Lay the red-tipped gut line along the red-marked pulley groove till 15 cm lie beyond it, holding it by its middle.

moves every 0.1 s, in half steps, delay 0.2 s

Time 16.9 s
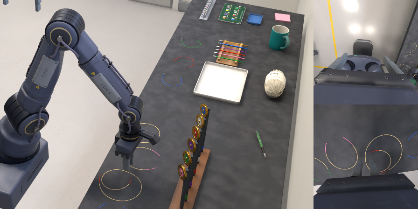C537 R497794555500600500462500408020e451673563 L400704653500600500596500471110e336669615

R496518499
R496514499
R497510499
R498508501
R498506501
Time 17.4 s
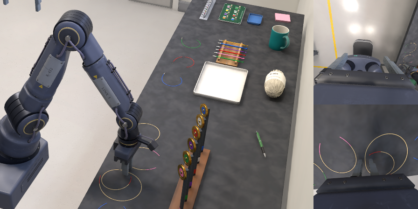C537 R497799555500600500462500408020e455675566 L400705653500600500596500471110e336669615

R497504499
hold
R498504501500500500480
hold
hold
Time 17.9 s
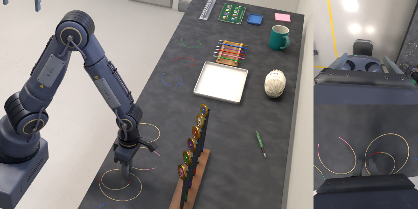C537 R497800556500600500462500408020e456675566 L400705653500600500596500471110e336669615

R497498499
R497498499500500500513
hold
hold
hold
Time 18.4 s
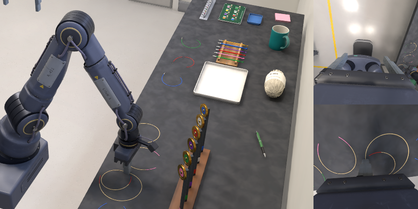C537 R497800556500600500462500408000e456675566 L400705653500600500596500471110e336670615

hold
hold
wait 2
R499494498
R499494498500500500487
R499500498
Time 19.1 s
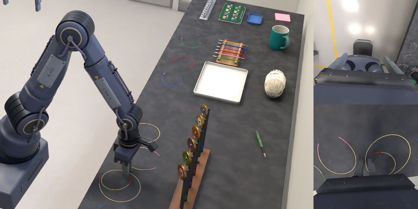C537 R497800555500600500462500408013e455675566 L400705653500600500596500471110e336669615

R497506499
hold
hold
hold
hold
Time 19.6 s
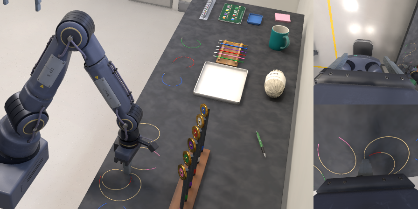C537 R497800555500600500462500408000e456675566 L400704653500600500596500471110e336669615

hold
hold
R497502499
hold
hold
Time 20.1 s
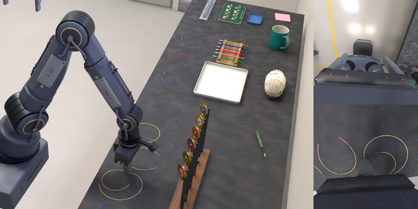C537 R497800555500600500462500408000e456675567 L400705653500600500596500471110e336669615

hold
hold
hold
R498500501
R499494503
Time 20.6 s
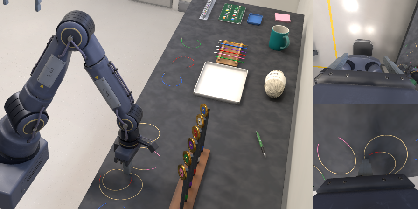C537 R497800555500600500462500408000e456675567 L400705653500600500596500471110e336669615

R498486501
R497476499502502495500
R497466499504504492500
R497456499507506489500
R500448500508508487500
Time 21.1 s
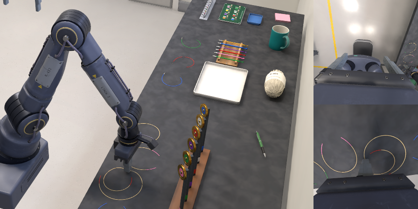C537 R497795556503600501460502408000e451673563 L400704653500600500596500471110e336669615

R500440500510510481500
R501432502511512477500
R501430502514514474500
R503430501518516472500
R505432502520516472500
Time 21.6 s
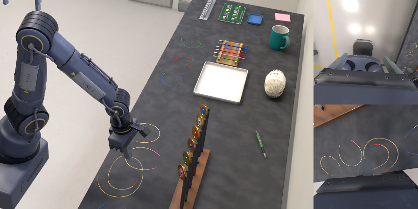C537 R498779556522597510453519414000e427669546 L400704653500600500596500471110e336669615

R506430504519516470500
R506430506522516471500
R508430506522514471500
R513432506522512473500
R515432505524514472500
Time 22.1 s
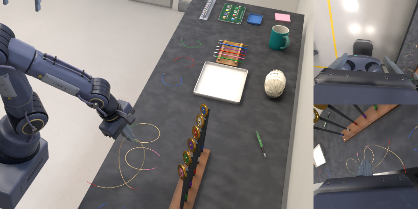C537 R500761557549584522451548427000e404672535 L400704653500600500596500471110e336670615

R517434507524512472500
R518436508524512472500
R525436510525512474500
R527440510525510474500
R533440509527508474500
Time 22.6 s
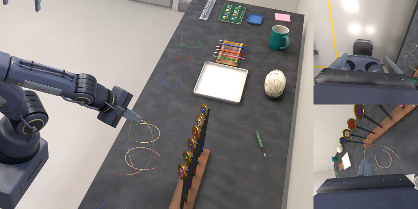C537 R505743559571563531458574447000e391679528 L400704653500600500596500471110e336669615

R537446508527508474500
R543452508529508473500
R548456509529506473500
R553462507529506475500
R556468503527506475500
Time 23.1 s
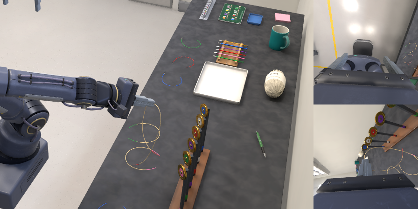C537 R516729562586534539476593471000e396687513 L400704653500600500596500471110e336669615

R552476503525504476500
R547480502522502479500
R540486500519502483500
R532490499516502486500
R522494501511502490500
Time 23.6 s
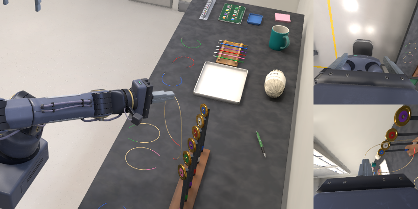C537 R531723562591507541495600494000e414703495 L400704653500600500596500471110e336669615

R515496501506502494500
R506498500503500497500
hold
R497498499
hold
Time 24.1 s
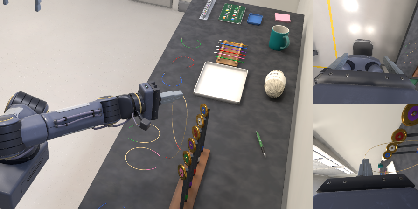C537 R535723562592500540500600500000e420711491 L400704653500600500596500471110e336669615

hold
hold
hold
hold
hold
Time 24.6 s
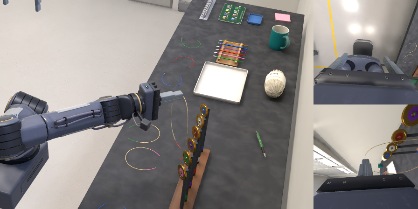C537 R535723562592500540500600500000e420710491 L400704653500600500596500471110e336669615

hold
hold
R502498499
R506500498
R509502497500502500500
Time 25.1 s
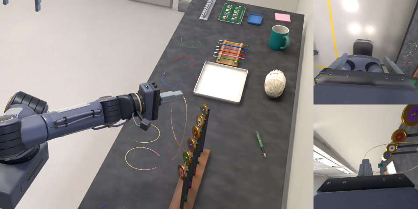C537 R535722562592500540500600500000e420710491 L400704653500600500596500471110e336669615

R513502495
R516502492
R519504487500502500500
R517504488
R516504486
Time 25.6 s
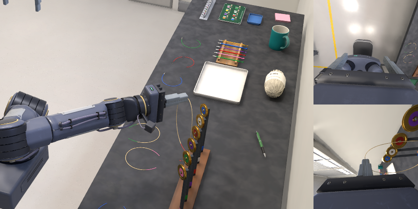C537 R540724560592500539500600500000e424712491 L400704653500600500596500471110e336669615

R514506486
R512506487
R512506485
R511508488
R509510490
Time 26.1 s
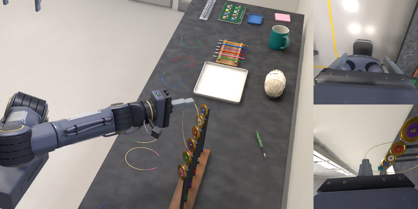C537 R544726557592500539500600500000e426716489 L400704653500600500596500471110e336669615

R509514490
R509518490
R507518491
R503520490
R501524491
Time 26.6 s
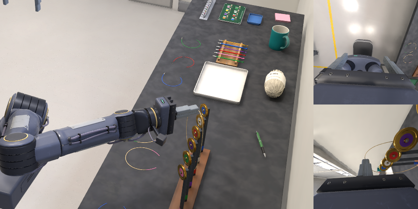C537 R547730554592500539500600500000e429721487 L400704653500600500596500471110e336669615

R502526493
R502526493
R502524493
R500518494
R499512496
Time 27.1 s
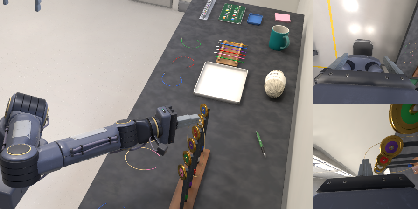C537 R548737552592500539500600500000e430729485 L400704653500600500596500471110e336669615

R499508498
hold
R497500499
hold
hold
